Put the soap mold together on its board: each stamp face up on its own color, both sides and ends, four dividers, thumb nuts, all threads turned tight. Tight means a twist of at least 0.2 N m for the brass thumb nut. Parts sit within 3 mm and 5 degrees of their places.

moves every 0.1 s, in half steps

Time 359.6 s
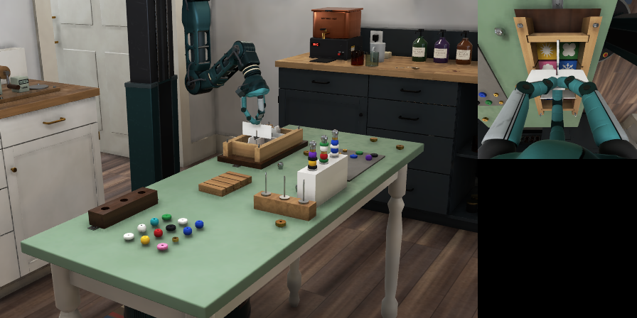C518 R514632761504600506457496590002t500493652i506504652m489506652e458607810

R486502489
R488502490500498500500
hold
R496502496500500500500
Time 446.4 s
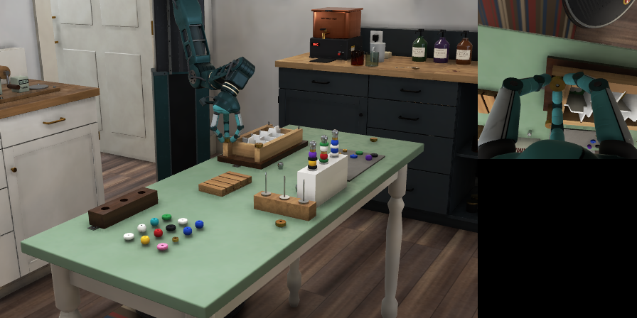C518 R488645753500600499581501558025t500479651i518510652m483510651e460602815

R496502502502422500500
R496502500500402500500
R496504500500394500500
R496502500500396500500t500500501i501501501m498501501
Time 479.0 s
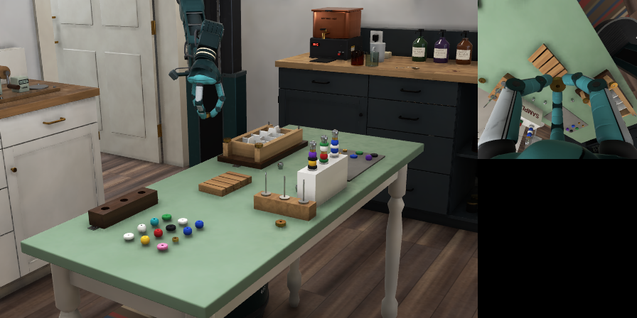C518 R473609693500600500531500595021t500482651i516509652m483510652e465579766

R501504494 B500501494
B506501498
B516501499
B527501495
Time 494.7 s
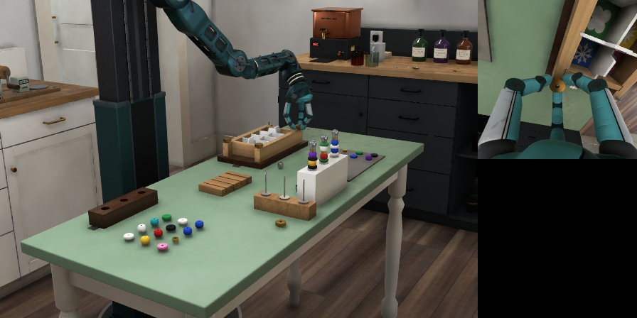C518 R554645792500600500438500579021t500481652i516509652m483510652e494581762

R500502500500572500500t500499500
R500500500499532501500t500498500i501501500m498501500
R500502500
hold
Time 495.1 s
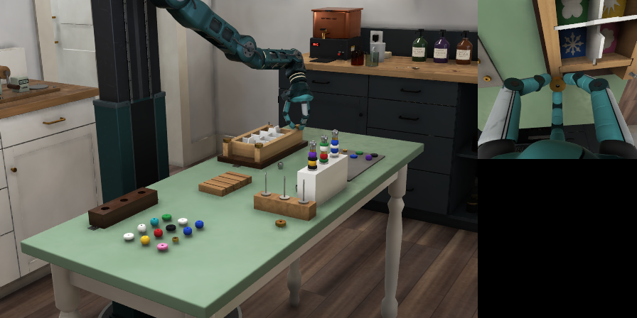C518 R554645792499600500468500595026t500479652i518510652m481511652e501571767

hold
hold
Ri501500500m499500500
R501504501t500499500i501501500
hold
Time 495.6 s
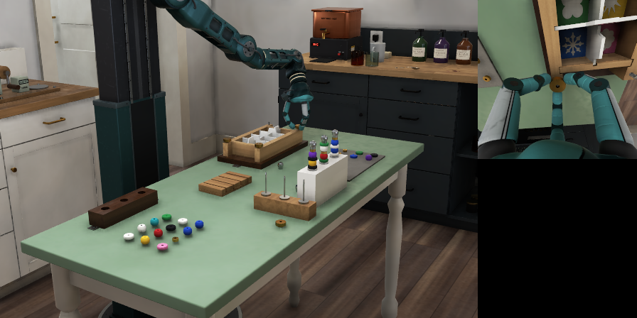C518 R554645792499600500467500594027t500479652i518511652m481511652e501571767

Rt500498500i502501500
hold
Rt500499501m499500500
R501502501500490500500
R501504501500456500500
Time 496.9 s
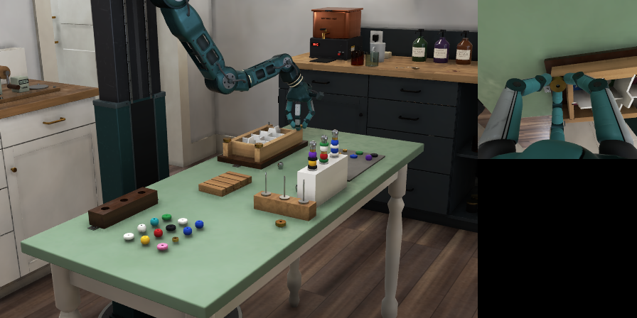C518 R554645792500600499406500467024t500481653i518510653m482510653e485594748

R500504500500556500500t500507497i492496496m507496496
R500504500500600500500t500508496i490494495m510494495
R499502501499614499500t500509496m511494495
R499502501499618499500t500511495i488493494m512493494
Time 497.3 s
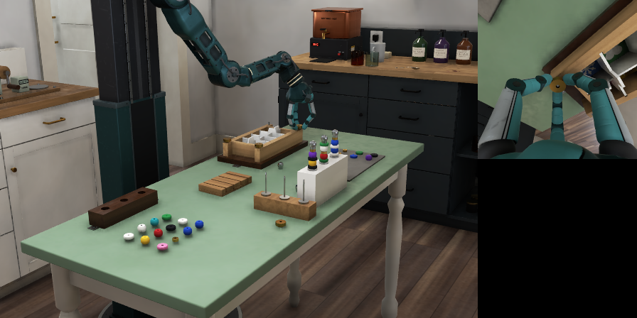C518 R554645792500600500408500539021t500481652i517510652m484509652e487590754

R499502501500618500500t500509496i490494495m510494495
R500502503499608501500t500503498i496498498m504498498
R500502503499598501500t500499500i501500500m499500500
R501500501497544500500t500498500i501501500m499501500
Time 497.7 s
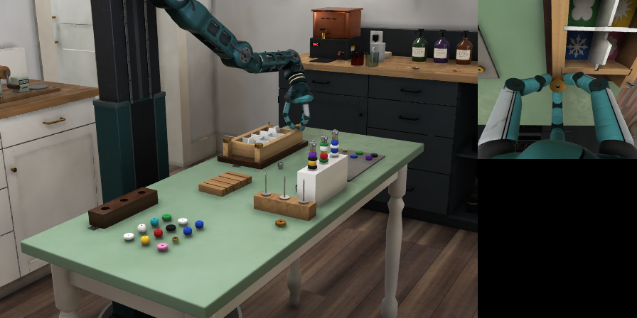C518 R554645792500600501454499589023t500480652i517510652m484509652e498576764

R501500501499468501500t500498500i502501500m498501500
R499502501501416501500t500498500m498501500
R496502498500394500500
R497502497500386500500
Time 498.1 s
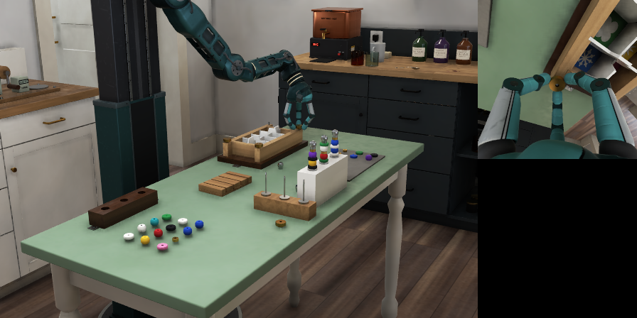C518 R554645793499600500412499548027t500478652i519511652m481511652e491586759

R500502497500382500500t500499500
R501502499500384500500i497498501m503498501
R501502499501390499500
R501502499501434499500
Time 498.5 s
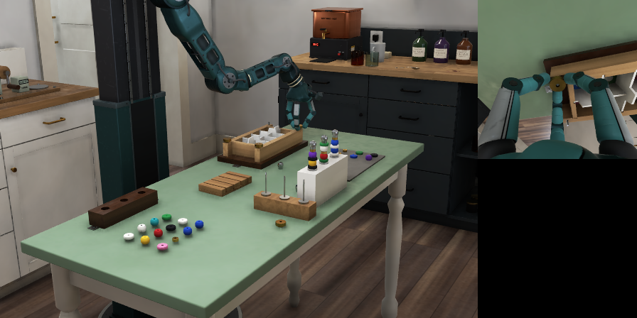C518 R554645792500600500405500470026t500477652i518511653m483510653e485594748

R501504499500518497500t500504499i496498498m503498498
R500504500500584500500t500509497i490494494m510495494
R500504503499610501500t500513494i485491490m516491490
R504502502499618501500t500511495i486492492m514492492
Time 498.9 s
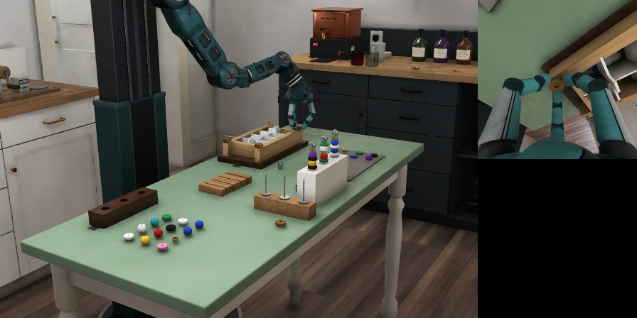C518 R553646792499600500404499528020t500480651i515509651m485509651e486591753

R504500502499618499500i487493493
R504500502499614499500t500506498i493496497m507496497
R503500500499604499500t500501500i499500500m501500500
R504500499497578500500t500499500i501500500m499501500
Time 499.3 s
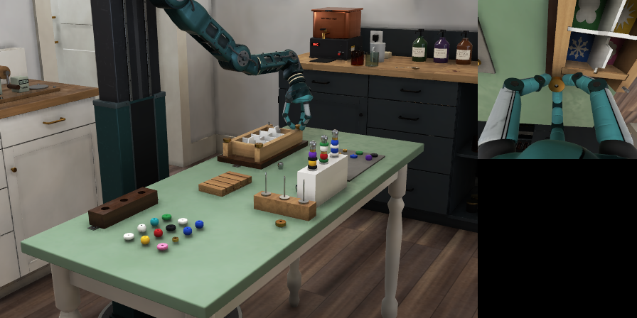C518 R554645792500600501452500588022t500479652i516509651m484509652e496579763

R504500499497508500500t500498500i501501500m499501500
R501500499499440501500
R499502499500402500500
R499502496500388500500
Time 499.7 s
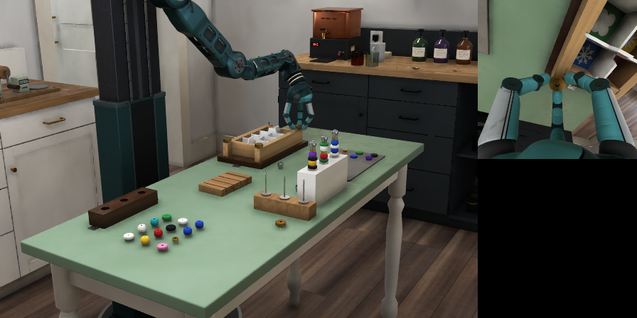C518 R554645793499600500418500557026t500478652i519511652m483510652e492584760

R499502496500384500500i498499499
R501502499500384500500t500501501i499500501m499501501
R501504499500388500500t500503501i501501501
R503502500501402499500t500504501
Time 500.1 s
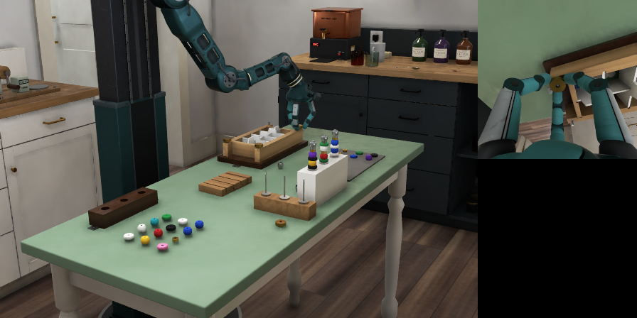C518 R554645792499600499401499485026t500479652i518511652m482510652e485594749

R500502500501474499500t500502499i497498499m503498499
R499504499500556500500t500505497i491495496m509495496
R500504500499602501500t500508496i487493494m513493494
R501502501500616500500t500510496i488493494m513493494
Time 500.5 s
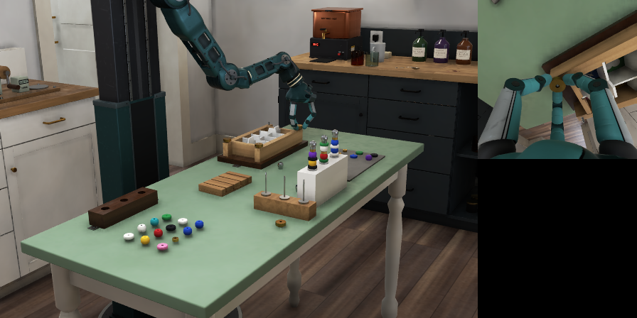C518 R554645792499600500402499518021t500481652i516509652m484509652e486592752

R500502500499618499500t500511495i487492493m513492493
R500502500499616499500t500509496i489493494m511493494
R500500500500606500500t500503499i496497498m504497498
R501500501500598500500t500499500i501500500m499500500
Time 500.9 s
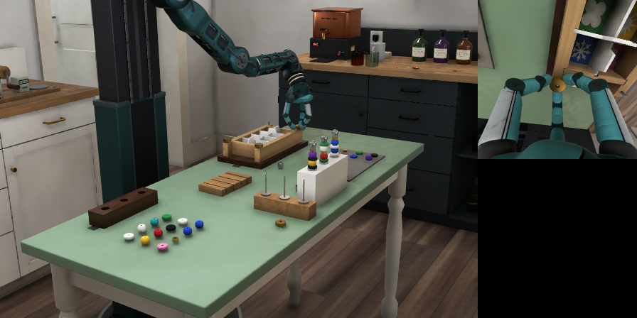C518 R554645792500600500447500585022t500481652i517510652m484509652e495580762

R500500500499568501500t500498500i501501500m499501500
R500500500500530500500t500498500i501501500m498501500
hold
R500502500500500500500i501500500
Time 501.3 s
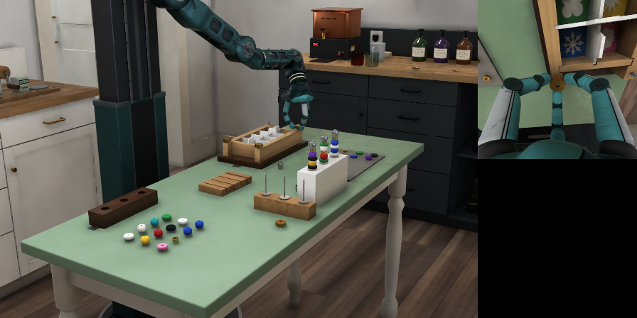C518 R554645792500600500467500595026t500478652i518511652m482510652e500572766

hold
R501504501m499501500
R501504501500474500500t500499500m498501500
R501504501500436500500i501501500
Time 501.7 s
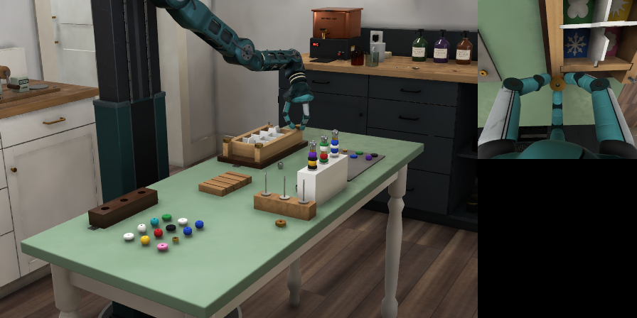C518 R554645792499600500460500592027t500478652i519511652m481511652e499574766

R497504500500408500500t500499500
R499502499500392500500t500499500
R499502499500386500500
R500502497500384500500
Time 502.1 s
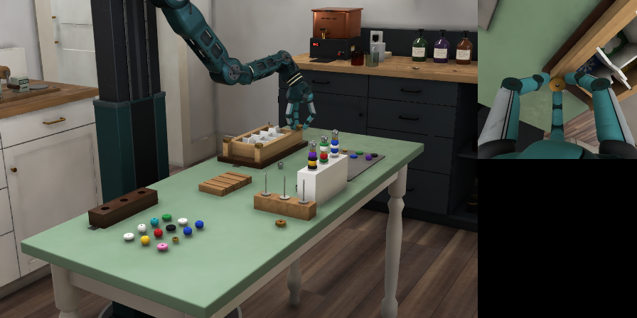C518 R554645792499600499404499528030t500477652i520511652m480511652e488589756

R501502499501386499500t500504500i497498500m503498500
R501502499501390499500
R501502499501434499500t500504500
R501502499500518500500t500501499i498499499
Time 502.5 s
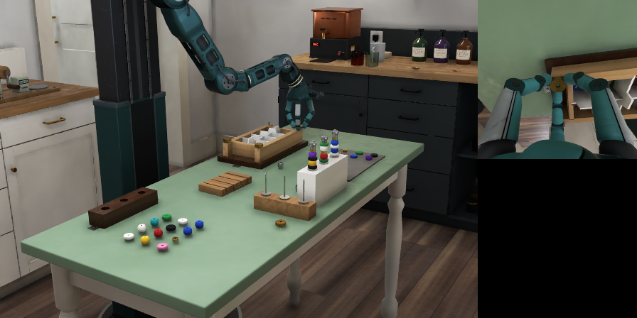C518 R554645792500600500404500471024t500480652i518510652m482510652e484595747

R500504500499582501500t500505497i493496496m507496496
R499504501500608500500t500508496i489494494m512493494
R500502503499616499500t500509496i488493494m513493493
R501500501499620499500t500510496i487493493m513493493
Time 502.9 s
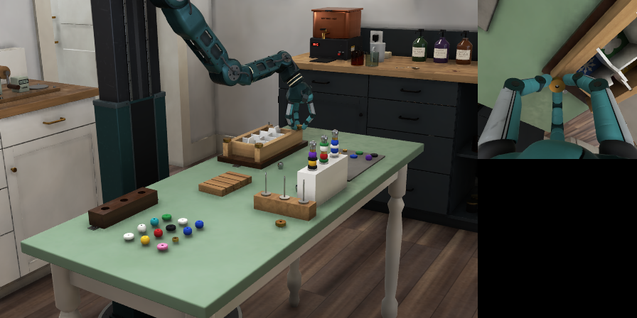C518 R554646792499600500412499548021t500481651i517510651m484509651e488589755

R501500501499614499500t500505498i493496497m507496497
R501500501499604501500t500501500i499500500m501500500
R501500501499578501500t500499500i501501500m499501500
R503500500499506501500t500499500
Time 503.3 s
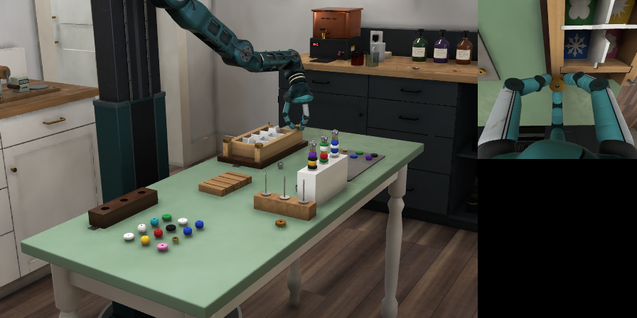C518 R554645792500600500458500591023t500480652i518510652m483510652e498575765

R501502501499438501500
R499502499500402500500
R499500499501388499500
R499502499500384500500t500501499
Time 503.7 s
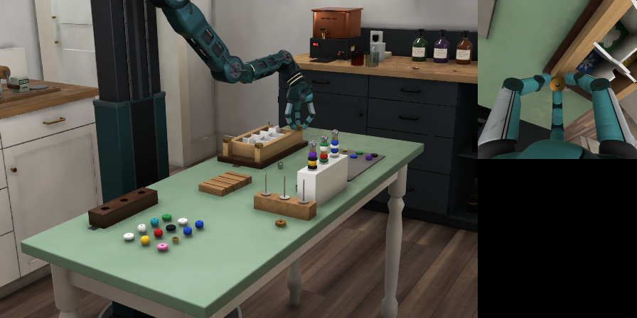C518 R554645793499600500408499538025t500479652i519511651m483510651e490587757

R499504499500384500500t500501501i500500501m499500501
R501504499501388499500t500500501
R501502499501402499500t500505498i494496497m506496497
R501502499499474499500t500511495i486492493m514492493
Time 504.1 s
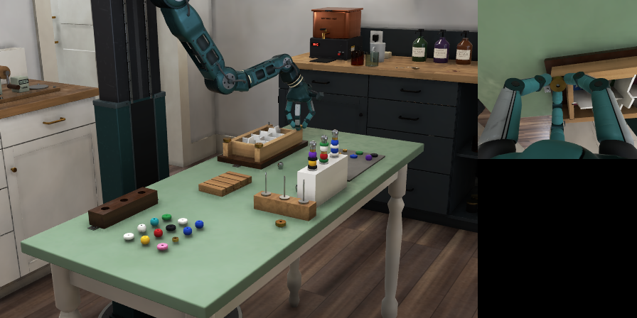C518 R554645792500600500406500467023t500481651i518510651m483510651e484594748

R501502499500556500500t500512494i484491492m516491492
R500502500500600500500t500507497i491495496m510494495
R500502500499614499500t500507497i491495496m510494495
R500502500499618499500t500508497i489494495m512493495
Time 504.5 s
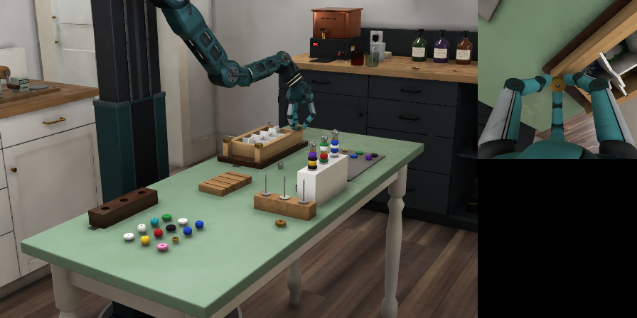C518 R554645792500600500408500539021t500482651i517510651m484509651e487590754

R500500500500618500500t500507497i490494495m510494495
R500500500500608500500t500503499i496498498m504498498
R500502500499596501500t500499500i501500500m500500499
R500500500499544501500i501501500m499501500
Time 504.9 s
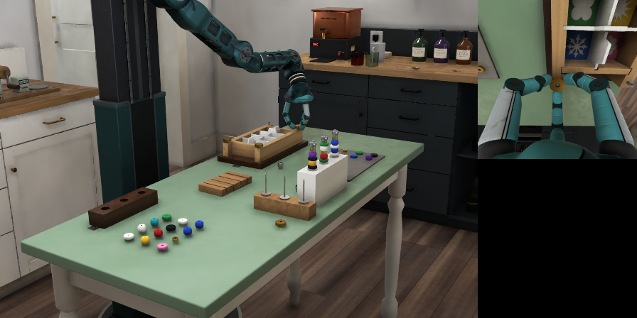C518 R554645792499600500458500591024t500480652i518510651m483510651e498576765

R500500500500468500500t500499500
R499504501500414500500
R499502499500392500500
R499502499501384499500t500501499
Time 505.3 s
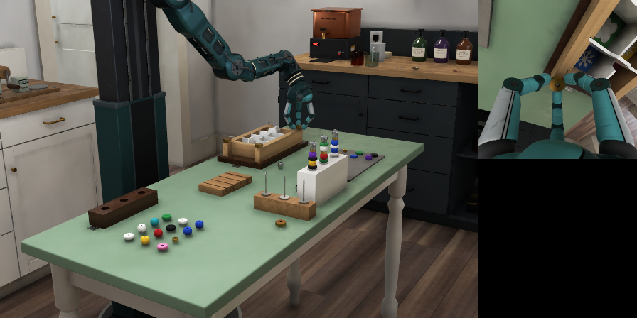C518 R554645792499600499418500558025t500479652i519511651m483510651e491585759

R501504499501382499500
R501504499500386500500t500499501i498499501m499500501
R501502499500390500500t500498501i502501501m498501501
R500502500501434499500t500502499i496497498m504497498
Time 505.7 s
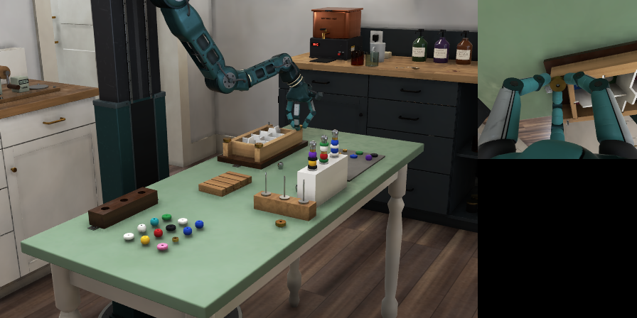C518 R554645792500600499405500470027t500478652i519511652m482511652e485594748

R501502499501518499500t500509496i489493494m512493494
R499504499500582500500t500513495i484491492m517490492
R500502500499608501500t500509497i489493495m513493494
R500502500499616501500t500510496i488493494m513492493
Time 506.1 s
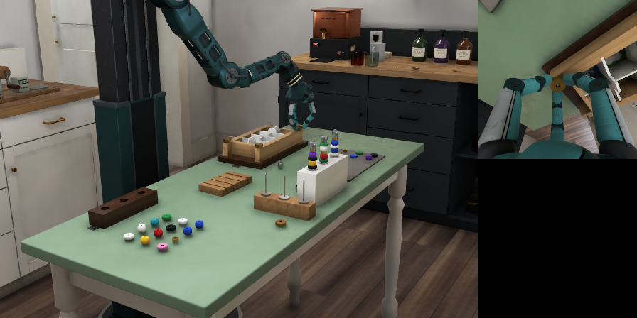C518 R554645792499600500404499528021t500481651i516510651m484509651e486591753

R500502500499618499500i486492493m514492492
R500502500499614499500t500506497i492496496m508495496
R500502500500602500500t500501500i499500500m501500500
R501502501500586500500t500499500i501500500m499500500
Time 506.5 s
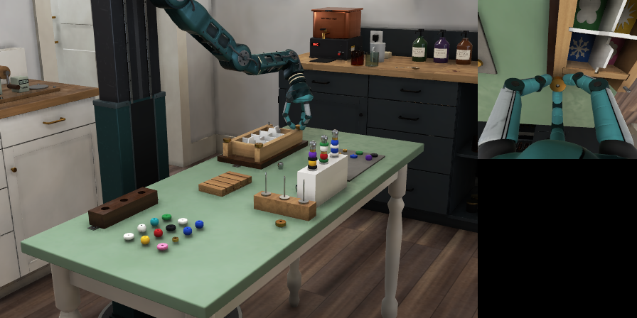C518 R554645792500600500454500589022t500481651i517510651m484510652e496578763

R501502501499550501500t500498500i501501500m499501500
hold
R500502500500502500500
hold
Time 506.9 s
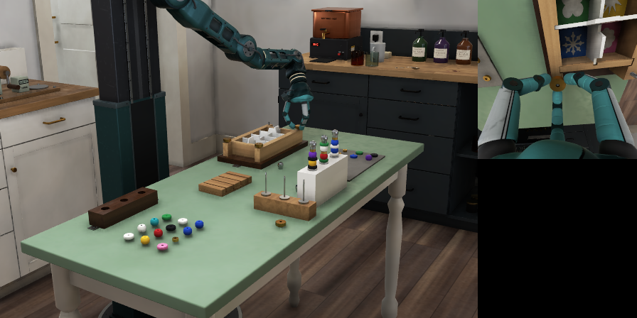C518 R554645792500600500467500595025t500479651i518511651m483510652e501571767

hold
R501504501500460500500
R500504503500418500500
R497502500500398500500t500501500
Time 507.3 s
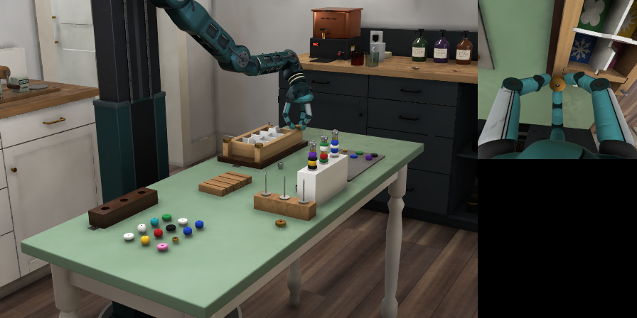C518 R554645793499600499433500575026t500479651i519511651m482510652e495579763

R499502499500390500500
R500502497500384500500
R501502499501382499500t500498501i500500501m500500501
R501504499501386499500i498499501m502499501
